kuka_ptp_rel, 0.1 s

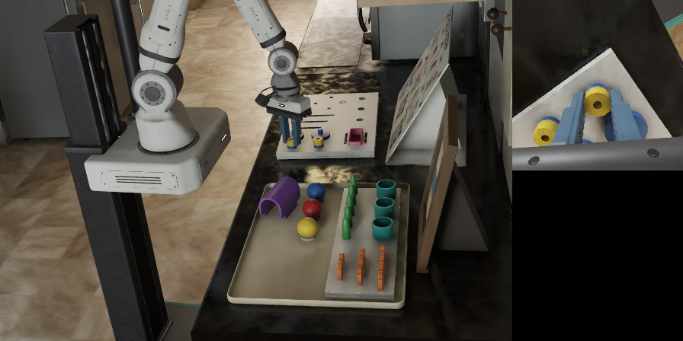R joints -9 16 141 0 23 124, 381 51 45, 0 0 -100, -91 42 0, 24. Torso joints 563. Base. Camera 871 -1664 939, -29 83 -48, 96 27 -11

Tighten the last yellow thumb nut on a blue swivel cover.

GRIP(0.0)
